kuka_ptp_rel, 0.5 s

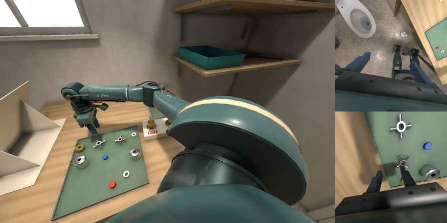R joints 77 34 -74 71 -103 94 167, 568 -234 898, 0 0 -100, -74 67 0, 49. L joints -6 124 38 118 -46 96 -136, 307 281 1163, 0 0 -100, 0 -100 0, 110. Torso joints 368. Base. Head -61 38. Camera 72 -75 1309, 39 -69 -61, -87 -49 0

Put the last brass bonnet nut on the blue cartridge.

R: PTP_REL {A1 0.19, A2 -14.98, A3 -2.09, A4 -13.66, A5 -2.59, A6 -2.93, A7 -0.13}
L: PTP_REL {A1 -0.02, A2 0.07, A3 0.03, A4 0.01, A5 0.04, A6 -0.03, A7 0.04}
